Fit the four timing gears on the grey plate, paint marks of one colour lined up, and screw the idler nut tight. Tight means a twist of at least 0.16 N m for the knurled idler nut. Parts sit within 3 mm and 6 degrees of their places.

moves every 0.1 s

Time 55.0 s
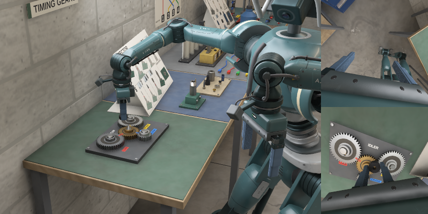C525 R466677609501600500478500598032e518606662 L556628457501600500471500596110e627576433

R515501480500484500500e496500495
R508503489499491500500
R503504496
hold
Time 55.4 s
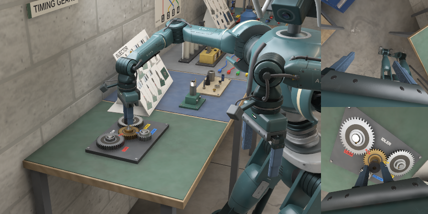C525 R470678603501600499463501593032e517606661 L556628457501600500471500596110e627576433

R500502500
hold
hold
hold
R499500501501500500500
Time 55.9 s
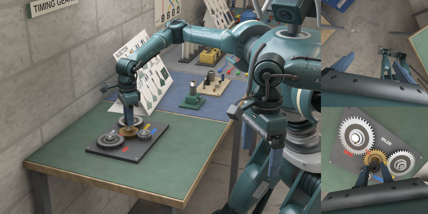C525 R470679603501600499463501593032e517606661 L556628457501600500471500596110e627576433

R499501502
R499502502
R500504501
R500505500
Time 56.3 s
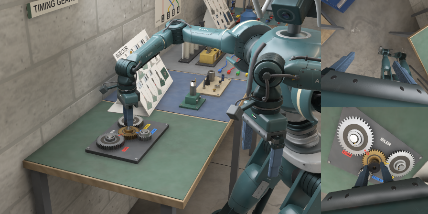C525 R470680604501600500463500593032e517607661 L556628457501600500471500596110e627576433

R500506500
R500506500
R500506500
R500505500
